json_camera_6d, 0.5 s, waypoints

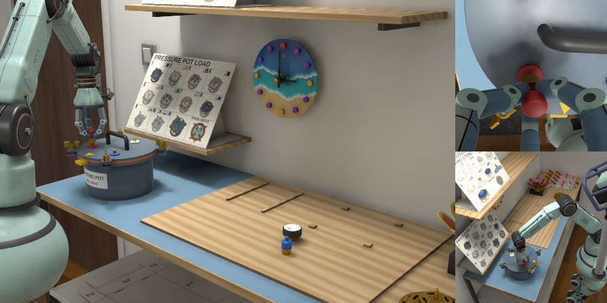R -438 -56 1797, 3 98 19, 37 17 -91, 7, tips 0 -9 144, 12 7 146, -11 5 146. Base. Camera 658, 0 -96 -29
{"arm": {"position": [-0.438, -0.056, 1.797], "rotation": [0.928, -0.102, 0.358, 0.371, 0.165, -0.914], "gripper": 0.007, "thumb": [0.000, -0.009, 0.144], "index": [0.012, 0.007, 0.146], "middle": [-0.011, 0.005, 0.146]}, "base": [0.000, 0.000, 0.000]}

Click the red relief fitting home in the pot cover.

{"arm": {"position": [-0.437, -0.048, 1.799], "rotation": [0.928, -0.103, 0.358, 0.370, 0.165, -0.914], "gripper": 0.045, "thumb": [0.001, 0.023, 0.119], "index": [-0.030, -0.016, 0.099], "middle": [0.031, -0.017, 0.101]}, "base": [0.000, 0.000, 0.000]}
